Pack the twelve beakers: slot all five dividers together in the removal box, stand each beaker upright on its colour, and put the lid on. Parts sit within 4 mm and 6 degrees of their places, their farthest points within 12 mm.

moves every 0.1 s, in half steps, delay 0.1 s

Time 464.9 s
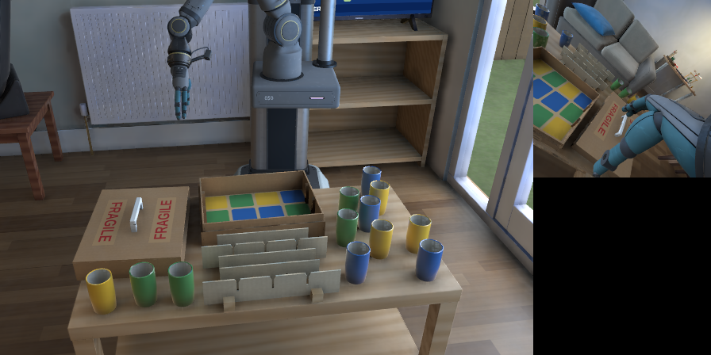C530 R442632569500600500500500400081t513490603i518589604m503590605e483540641

hold
B502497501
B506489504
B513478508
B520466512
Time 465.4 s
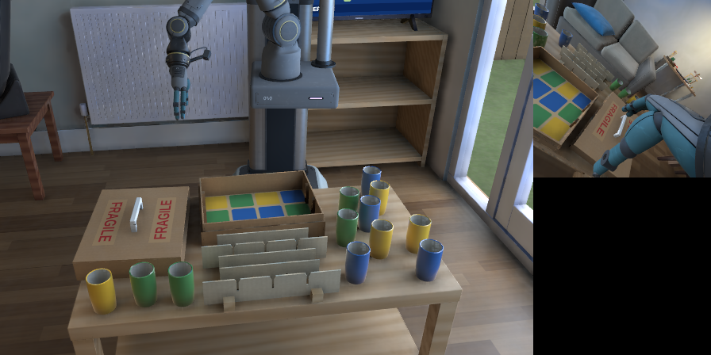C530 R441632567500600500500500400081t513490603i518589604m503590605e482540640

B526457515
B531450517
B534445519
B536441520
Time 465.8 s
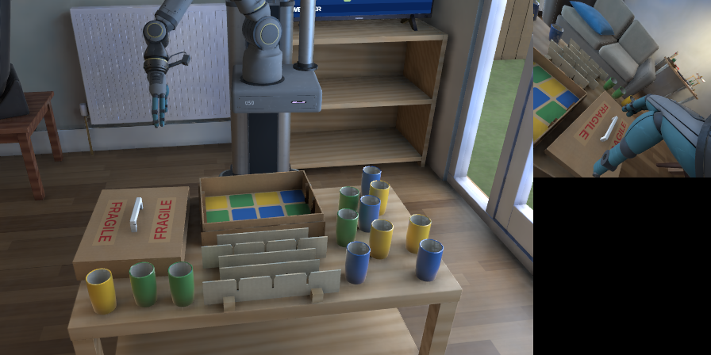C530 R429632556500600500504500400081t513490603i518589604m503590605e467540629

B536441521
B535443520
B532448518
B527455516
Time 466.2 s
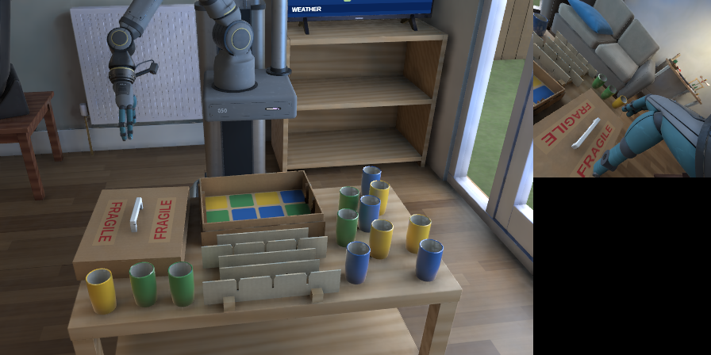C530 R411632534500600500510500401081t513490603i518589604m503590605e446540612

B521464513
R503498501 B515474509
B509486505
hold
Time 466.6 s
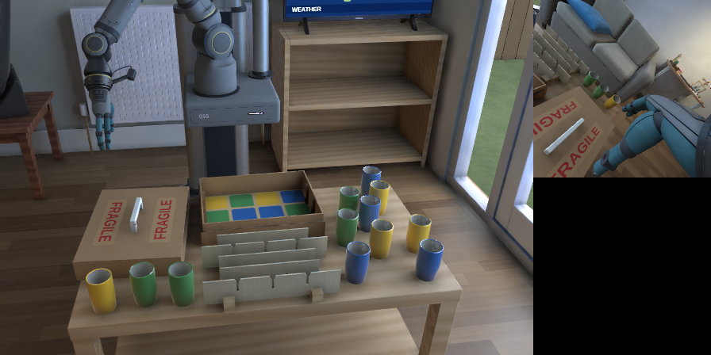C530 R402632523500600500513500401081t513490603i518589604m503590605e433540600

hold
hold
hold
hold
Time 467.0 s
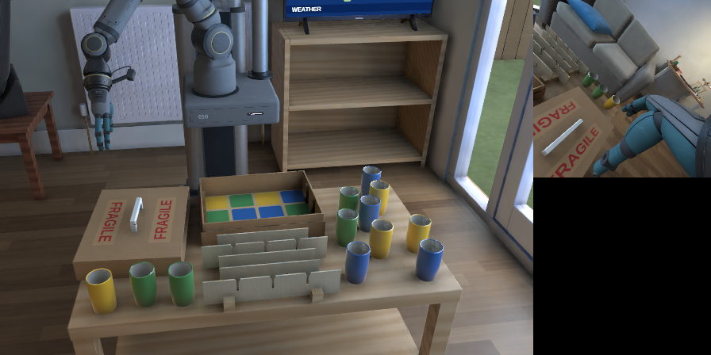C530 R402632522500600500514500401081t513490603i518589604m503590605e432540599

R500504500
R500514500e500516500
R500532500e500532500
R500550500e499548498
R499560498e496554497
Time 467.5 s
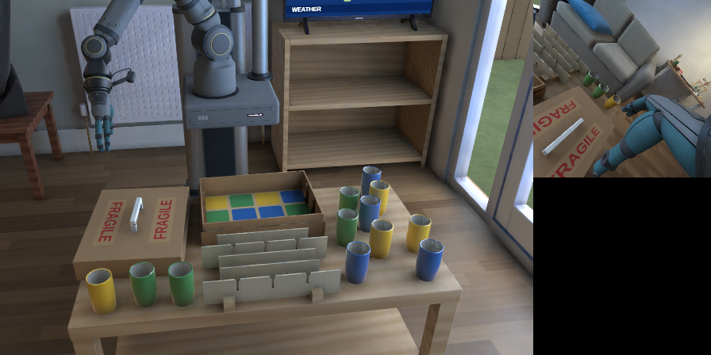C530 R402634522500600500514500401081t513490603i518589604m503590605e432542599

R501562497e495556498
R501556497e497554499
R500554500e500552500
R500550500e500552500
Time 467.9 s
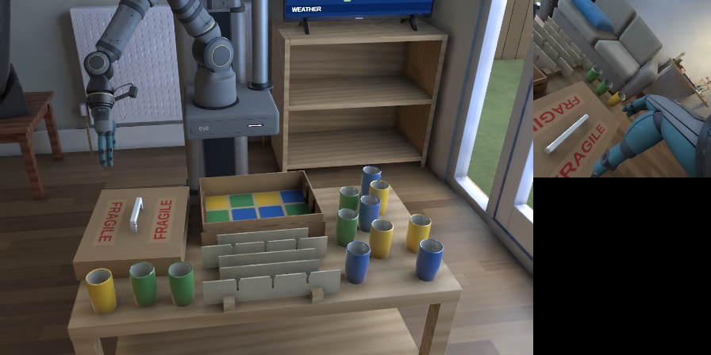C530 R402645522500600500514500401081t513490603i518589604m503590605e431551599

R500550500e501552502
R500548500e503552501
R500540500e506550504
R500526500e506534504
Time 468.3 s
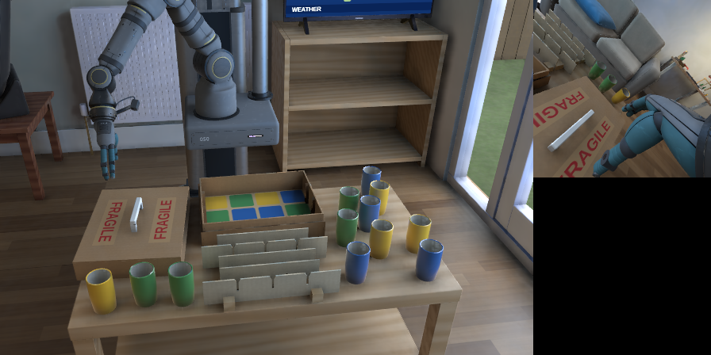C530 R402653522500600500514500401081t513490603i518589604m503590605e432560599

hold
hold
hold
hold
R503502496
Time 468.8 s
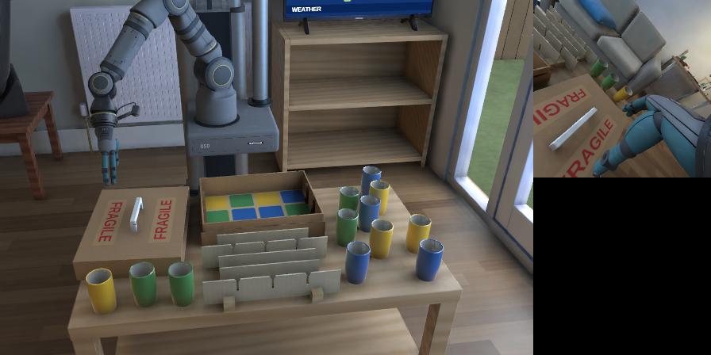C530 R402656522500600500514500401081t513490603i518589604m503590605e432564599

R510504493502500499500
R520508486504502498500
R535512476508502498500
R547516465511502499500
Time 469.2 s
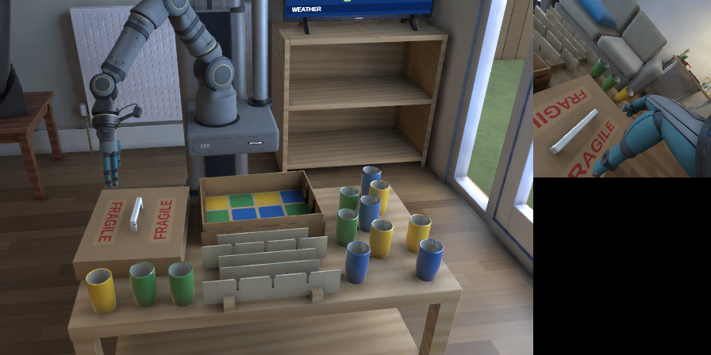C530 R404657521501600501513501401081t513490603i518589604m503590605e432564599

R562520455513504498500
R577524448513504500500
R592526442513506500500
R605526438513506503500
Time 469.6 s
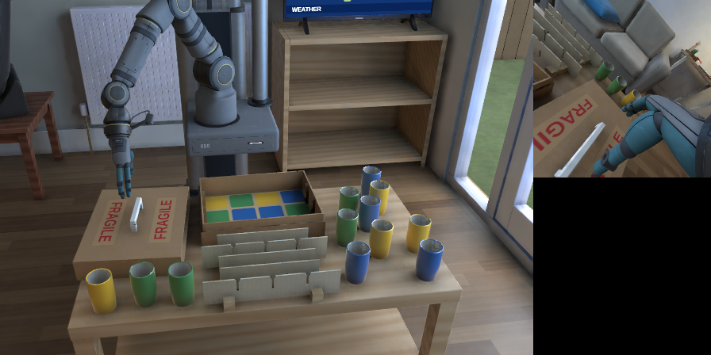C530 R414661514501600509511508401081t513490603i518589604m503590605e435565593

R619524433509506504500
R629522432505506506500
R641518433499506507500
R652512437495504507500
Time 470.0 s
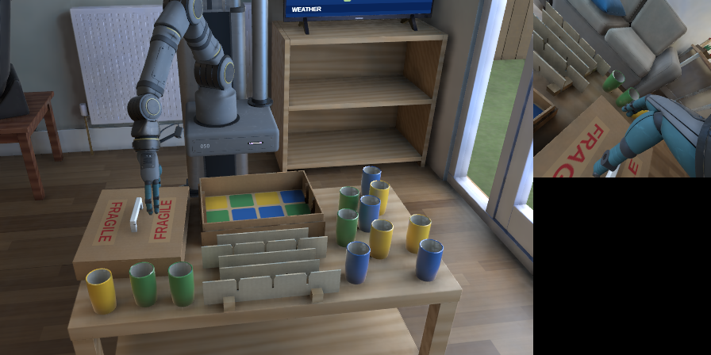C530 R434665503499599514508514401081t513490603i518589604m503590605e444567584

R663508440490502507500
R669502448487498505500e593514480
R671498456485496501500e588514489
R667494467483496497500e582512499
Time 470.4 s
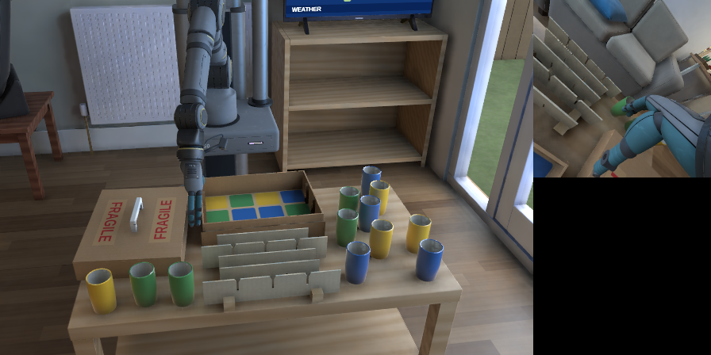C530 R461666494495600509506509401081t513490603i518589604m503590605e460570578

R661490477482494496500e581510504
R649488485484494495500e572508510
R631488494486492494500e563508513
R609488499487494493500e550506515
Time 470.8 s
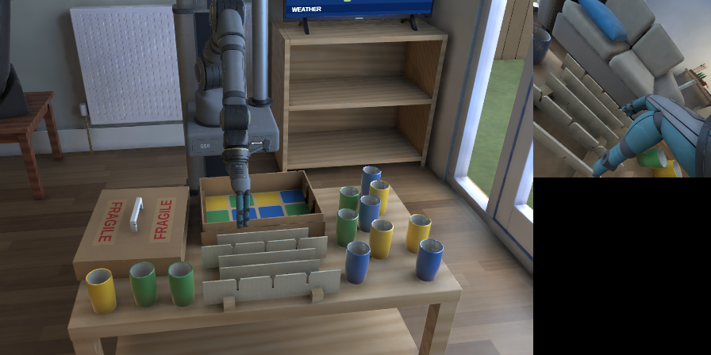C530 R485665490497600500509500400081t513490603i518589604m503590605e473571578

R584490502490494494500e539504514
R557492502493496495500e525504510
R530496503e513502504
Re505500502
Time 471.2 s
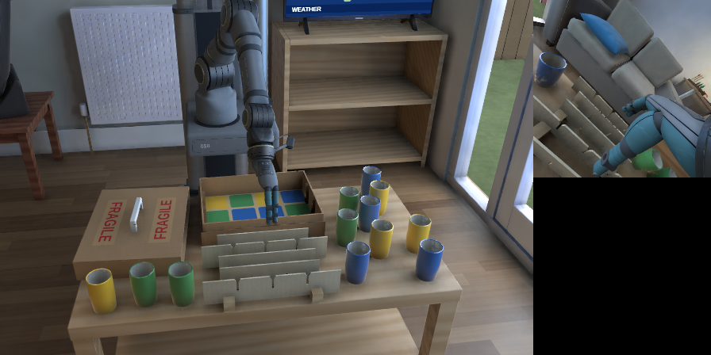C530 R501663490500600494513494401081t513490603i518589604m503590605e481572581

hold
hold
hold
R500502500t500504501i500497501m500496500
R500504500t500509501i500491501m500491500
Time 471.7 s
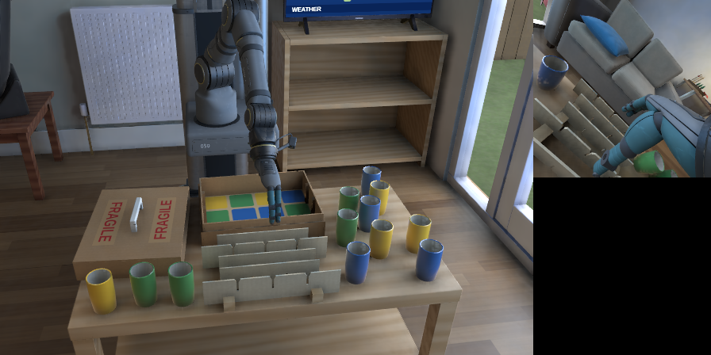C530 R502663490501600493513493401081t513490603i518589604m503590605e482572581

R500508500t500511501i500489501m500488500
R497512499t500513500i500488500m500488500
R497516499t500511500i500490500m500488500
R498518501t500511500i500489500m500488500
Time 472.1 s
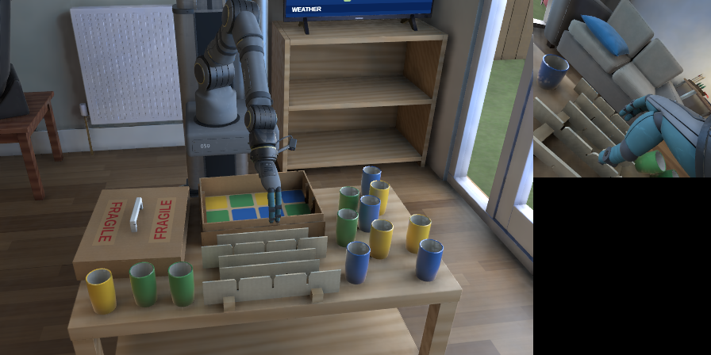C530 R502665490501600493513493401060t513503605i518576606m503576605e482573581

R500522500t500513500i500489500m500488500
R500524500t500512500i500489500m500488500
R498528501t500511500i500488500m500488500
R498530501t500510500m500492500
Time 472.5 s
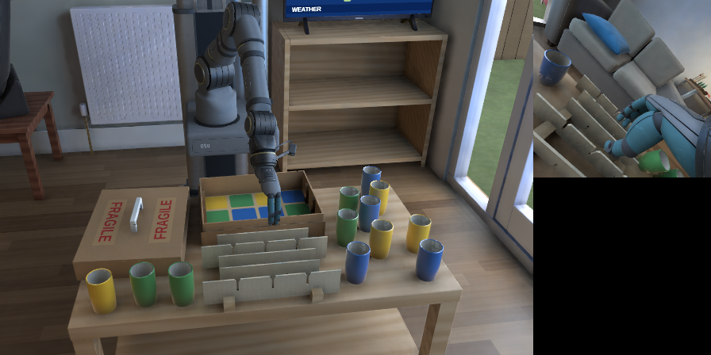C530 R502668490501600493513493401032t513517605i518562606m503561605e483575579

R498534501t500503500i500493500m500495500
R498534501t500504500m500496500
R498534501498500501500t500503499i500496499m500498499
R497534499t501511497i500492498m500496499
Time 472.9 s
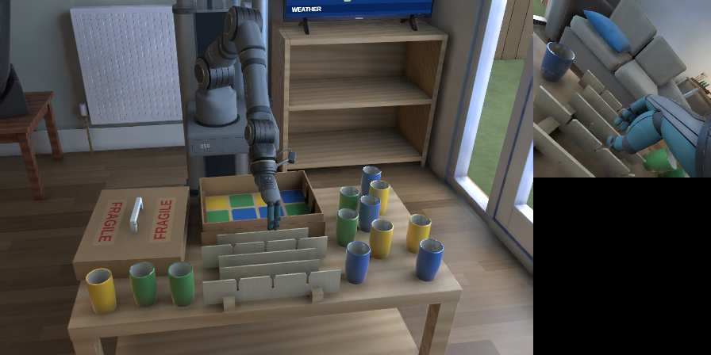C530 R502674490501600493513493401018t513523605i518554606m504554605e484577577

R498532501t500501500i500499500m500499500
R500528500t500506499i500497499m500498500
R500524500t499497502i500504501m500501501
R500522500t500497500m500501500
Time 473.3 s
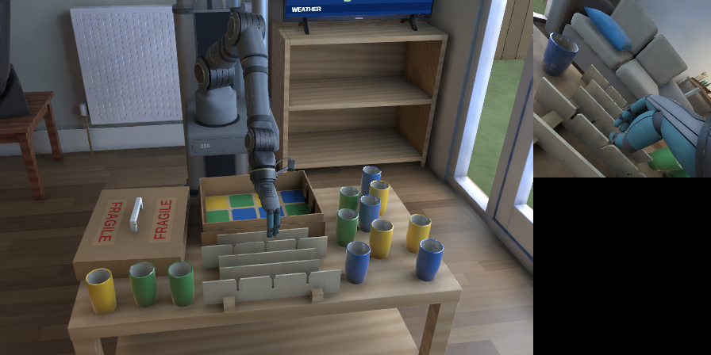C530 R502679490501600493513493401009t513529604i518550605m504552605e485580575

R498518501t500496501
R498516501t500498500
R498512501
R499508498
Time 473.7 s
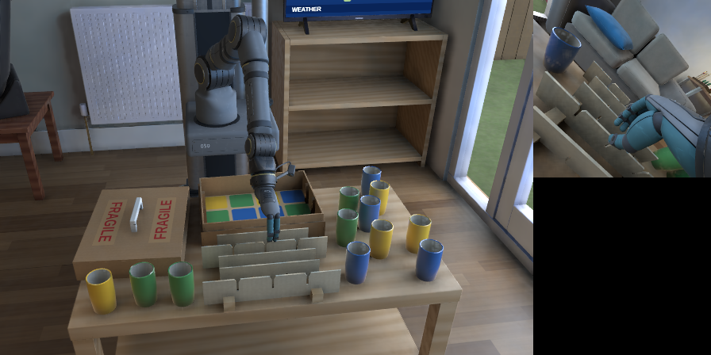C530 R502683490501600493513493401015t513525604i518553605m503553605e486582574

hold
hold
hold
R498518501
R498534501t500503500i500497500m500498500
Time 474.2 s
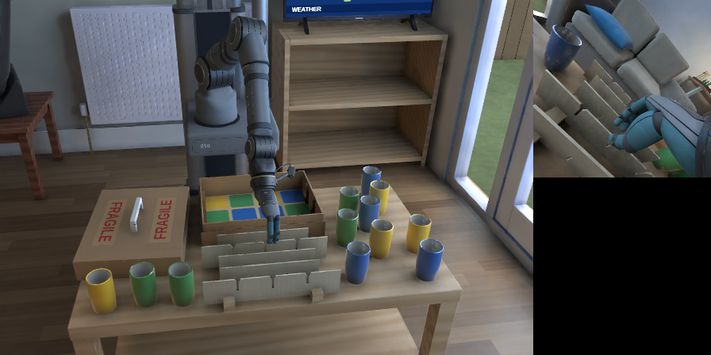C530 R502683490501600493513493401015t513525604i518553605m503553605e486583573

R498544501t500505500i500494500m500495500
R498538501t500505500
R499524498500498500500t500505500i500494500m500495500
Rt500504500i500494500m500495500
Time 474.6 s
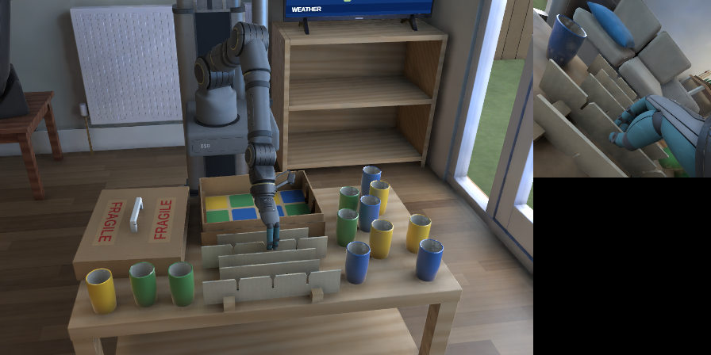C530 R502689490501600493513493401007t513529604i518549606m503549605e488586571

Rt500504500i500494500m500495500
Rm500495500
Rt500504498i500496498m500500499
Rt501510496i499495497m500500498
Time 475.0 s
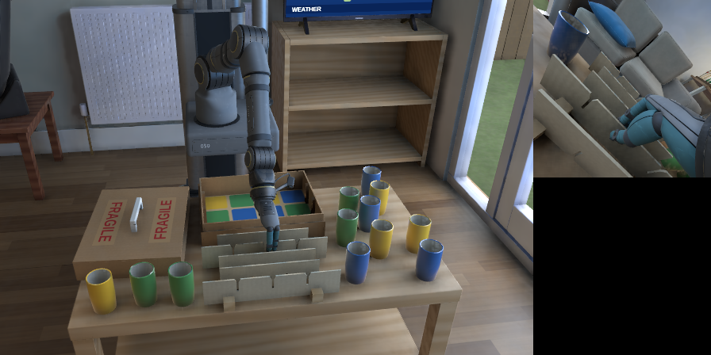C530 R502691490501600493514493401000t513531605i518544606m503544606e487587570

Rt502515494i499493497m500499498
R499500498m500498499
hold
Rt501513495
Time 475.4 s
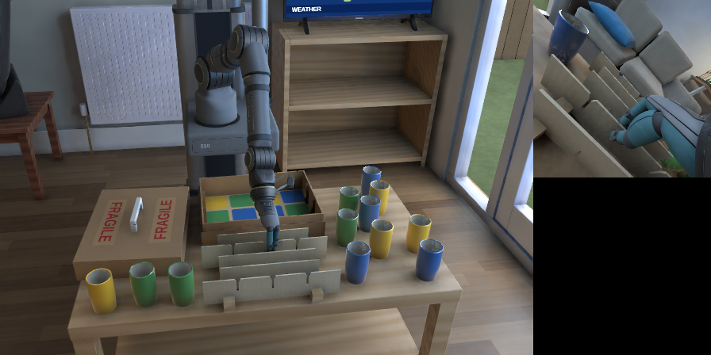C530 R502691490501600493514493401000t513532604i517542605m503544604e487587570

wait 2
R500490500
R500478500
R499456498
R498436501
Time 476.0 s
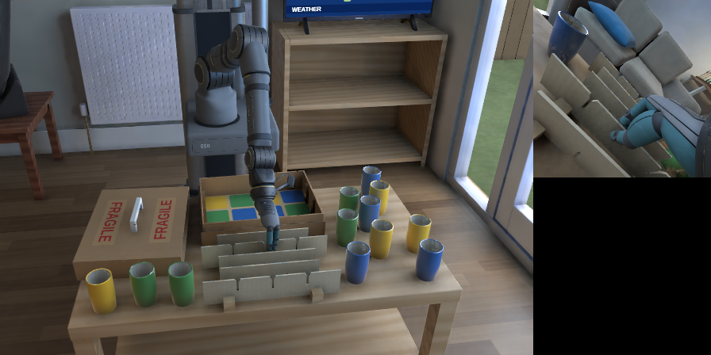C530 R502690490501600493514493401000t513531604i517542605m503544604e487587571

R496412511
R497396526
R497400555t503513496i500496498
R494414581
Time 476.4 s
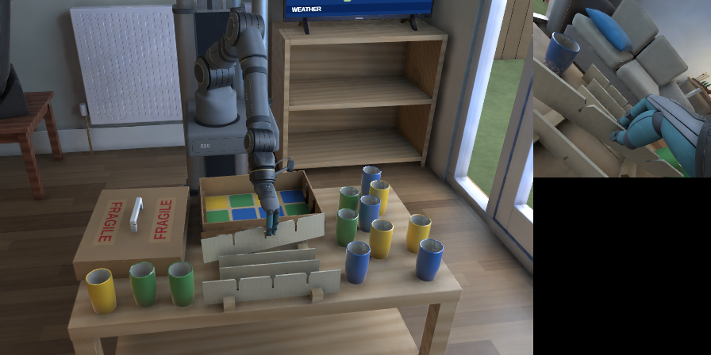C530 R502677491501600492514492401000t512531604i517541605m503545605e485578576

R492440605500498500500
R491462619
R492482625
R491496628
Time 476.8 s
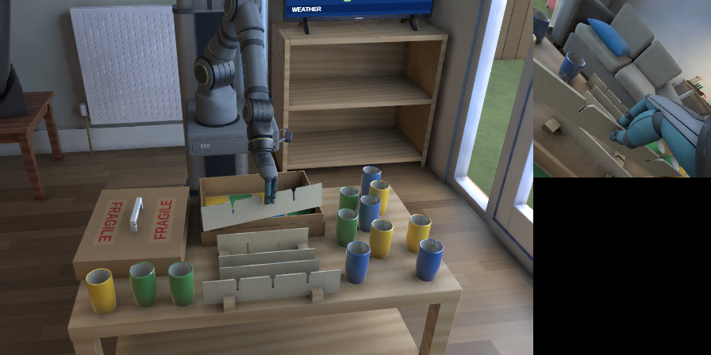C530 R501665507501600492515492401000t512531605i518541605m503545605e483566592

R492510625i499497498m500497498
R491522619
R492534591
R494538559
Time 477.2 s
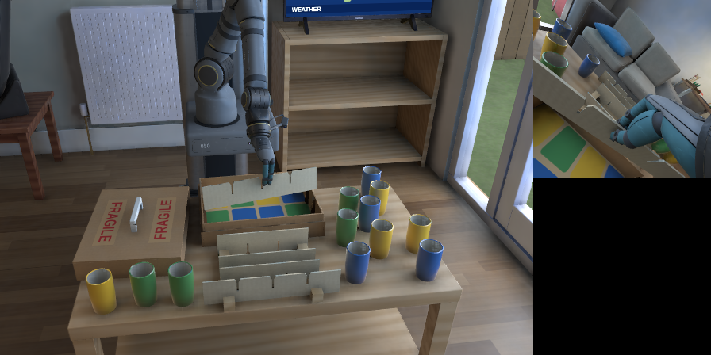C530 R499666528501600492515492401000t512531605i517541605m503544604e483561607

R497530529500500500500
hold
hold
hold
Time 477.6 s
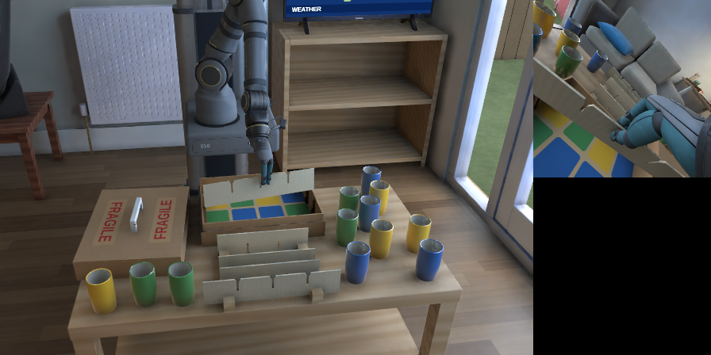C530 R499671536501600492515492401000t512531605i517541605m503544604e485562609

hold
R499502498504506500500
R498502496506512499500
R498504496508516498500
R498502496508516498500
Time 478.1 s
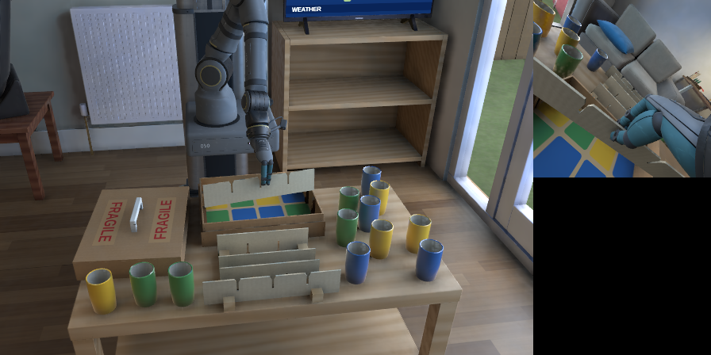C530 R499671536501600493512493401000t512531605i517541605m503544604e486562609

R498504496508516498500t503514495
R496506497508516498500
R496514497506512499500
R496522497504508498500
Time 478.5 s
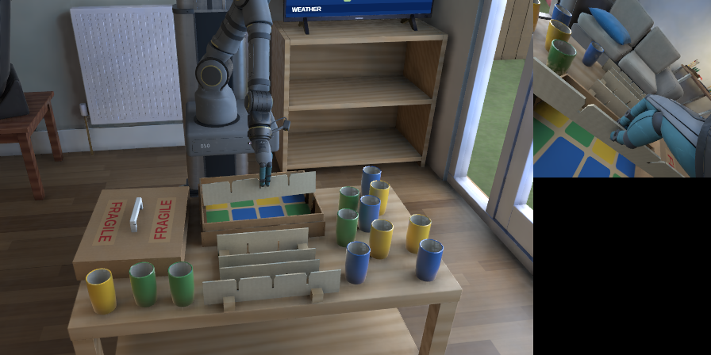C530 R498672535502600498503498400000t512531605i517542605m503544604e489563610

R493520499
R492514497
R495508498499500503500
R499508498500500504500
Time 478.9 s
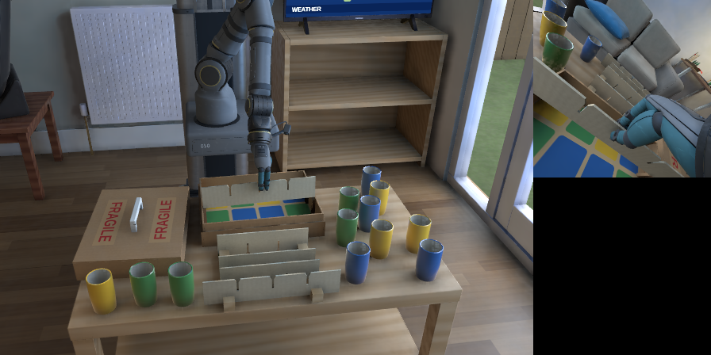C530 R498675535502600499499499400000t512531605i517542605m503545604e490565607

R503508501499500507500
R504504500
hold
hold
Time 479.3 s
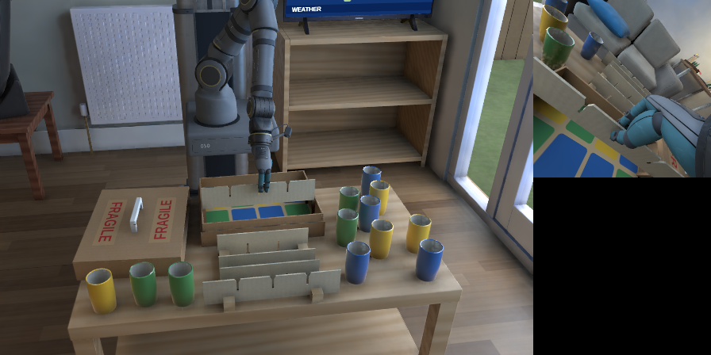C530 R498676535499600499499499400000t512532605i517542605m503545604e494566608

hold
R500500500500498500500
R498504501500496500500
R497522499
R497542499501498497500
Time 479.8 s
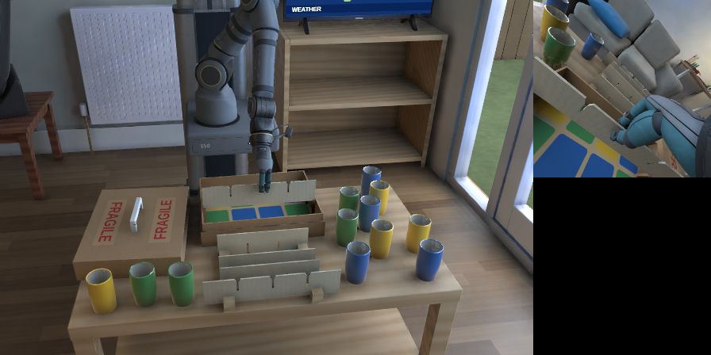C530 R498676535499600499500499400000t512532605i517542605m503545604e494566608

R497562499
R497568499t504514495i500497499m501496498e527538446
R498562501e534542460
R500550500501500502500t503511496i500498499m500497498e533538477
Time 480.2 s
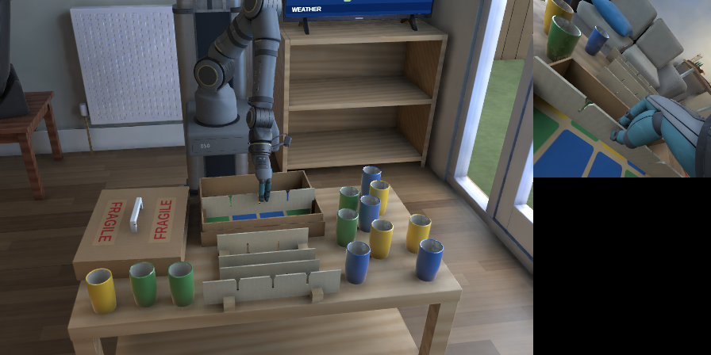C530 R498685535499600499501499400000t512532605i517542605m503545604e496570601

R500530500t501504499i500499500m500499500
R500516500t500499500i499500500m499500500
Rt500498500i500501500m500501500
Rt500498500i500502501m500502500
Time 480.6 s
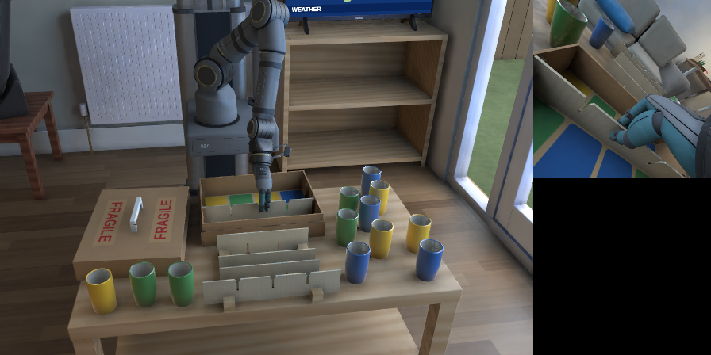C530 R498691535499600499501499400000t512531605i518542606m503545604e501575598

Rt500498500i500503501m500504500
Rt500495500i500509501m500507501
Rt500493500i500514501m500509501
Rt501495500i500510499m500506501
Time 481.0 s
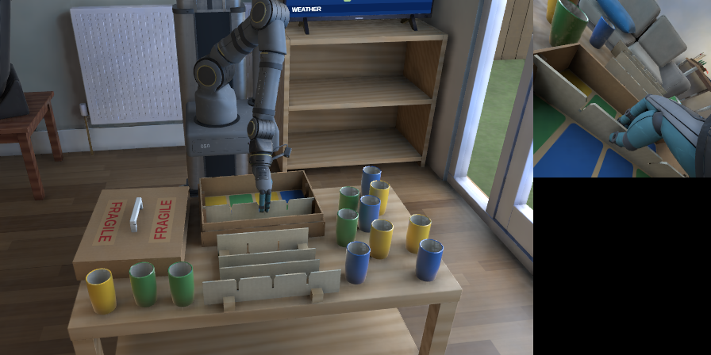C530 R498692535499600499501499400005t512528605i517545606m503548604e501576597

Ri500506498
Ri500504498m500501500
Ri501503499
Rt500503500i501499500m500499500
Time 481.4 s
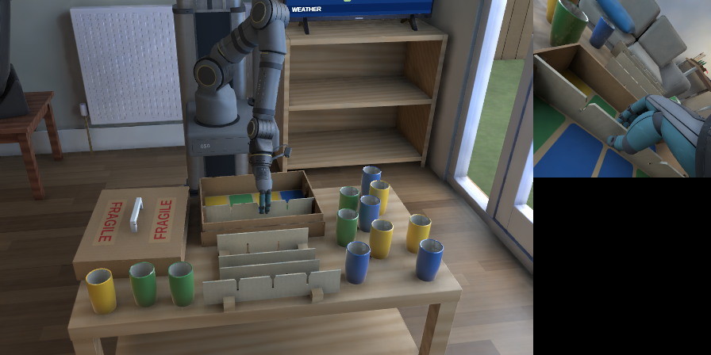C530 R498692535499600499501499400019t513523605i517554605m503555605e501576597

R499486498t500505499i500496499
R499468498500498500500t500502500i500499500m501500500
R499438489i500499500m500499500
R501414475498496501500
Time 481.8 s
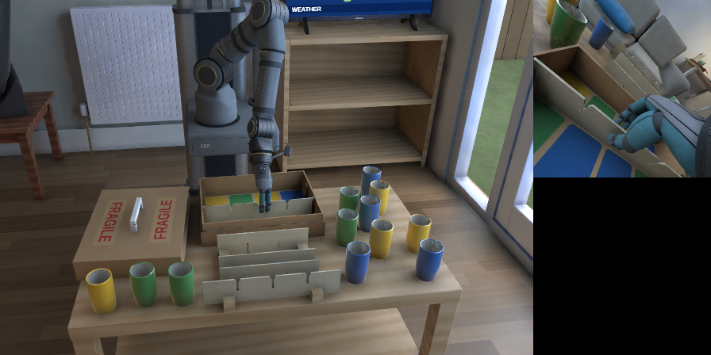C530 R498690535499600499501499400015t513526604i518553605m503554605e500574598

R504408446
R508418418497496499500
R508438393497496499500
R510456378497494499500
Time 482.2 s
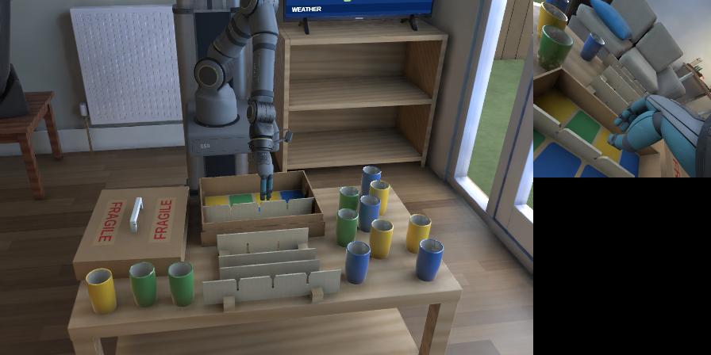C530 R498678530498600499503499400015t513525605i518553605m503553605e493567602

R510472374497494499500
R511482371496494497500
R511488371496494497500
R513494370496496497500
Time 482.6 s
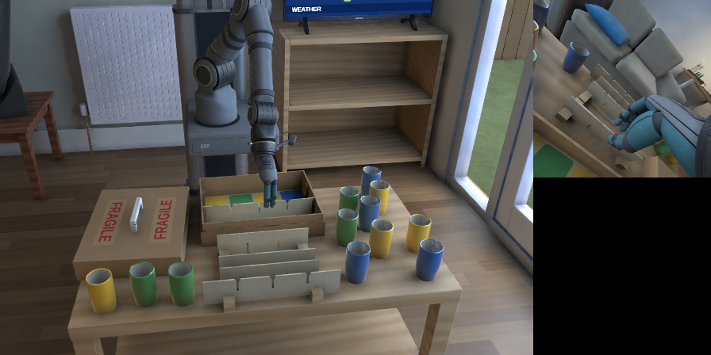C530 R501670507499600497507497400015t513525605i518553605m503553605e489570591

R513500370497496499500
R513502370496496497500i500501500
R513508370495494498500
R512516373495494498500
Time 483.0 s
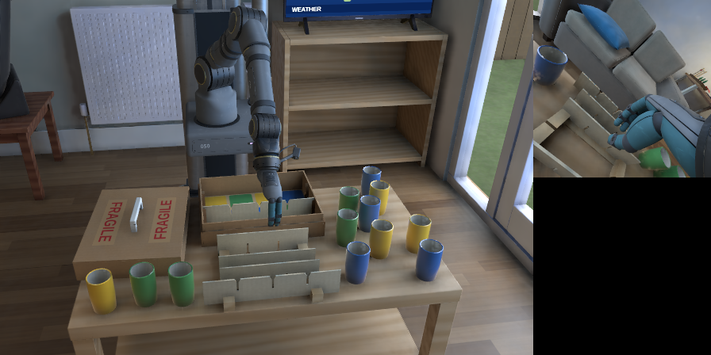C530 R503669486499600496509496400015t513525605i518553605m503553605e486579577

R513536379495494498500
R512556391
R509568421496496497500
R504568455
